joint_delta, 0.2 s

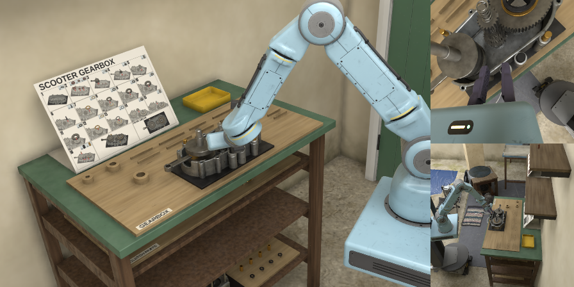R joints -15 34 7 117 -101 54 -55, 578 55 104, 52 -53 -67, -71 -70 1, 23. Torso joints 490. Camera -102 1148 847, 48 -72 -50, -85 -52 -8

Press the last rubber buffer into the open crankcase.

R498502500497502502498500
